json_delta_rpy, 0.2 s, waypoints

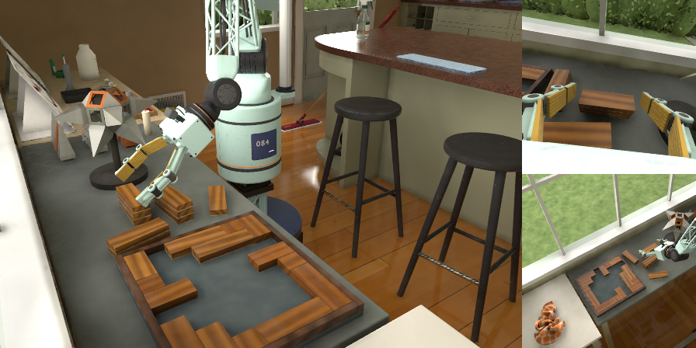R 557 -663 74, 2 -82 -57, -100 -3 0, 154. Base. Camera 1561 -887 581, -77 47 -44, 53 85 -2

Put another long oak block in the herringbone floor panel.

{"arm": {"position": {"x": 0.0, "y": 0.0, "z": -3.0}, "rotation": {"roll": 0.0, "pitch": 0.0, "yaw": 0.1}}, "base": {"forward": -0.2, "left": 0.0, "turn_left": 0.0}}
